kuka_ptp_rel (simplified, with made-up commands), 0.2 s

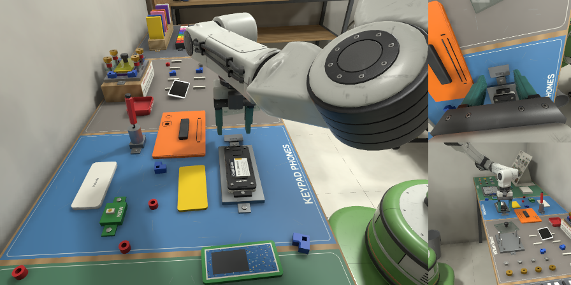R joints -60 58 112 119 -52 -89 -156, 619 -64 841, 0 0 -100, -100 -2 0, 60. Torso joints 502. Base. Camera 660 476 1208, 1 -79 -61, -100 1 -4

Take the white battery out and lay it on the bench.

PTP_REL {A1 -4.18, A2 3.40, A3 0.14, A4 2.32, A5 -2.66, A6 0.78, A7 2.31}
GRIP(47.7)
